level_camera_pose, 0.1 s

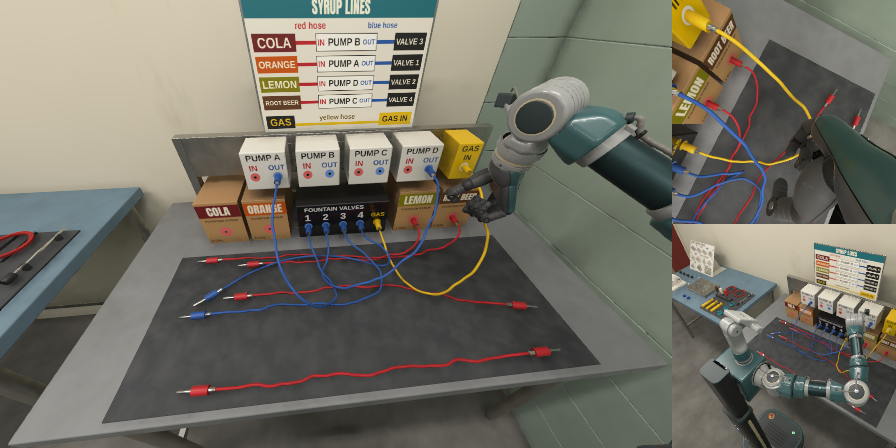R 252 313 410, -61 77 19, 79 61 5, 17, tips 17 25 106, 17 69 107, 6 44 74, -10 40 66, -22 39 59. Base. Head -6 41. Camera 568, 0 66 75, 100 0 0
R563578353439577519579561505017t500500500i500500500m500500500r500500500l500500500 B500500500 E500500

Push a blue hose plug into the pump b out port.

R563578352439577519579561505017r500500499l501501500 B500540501
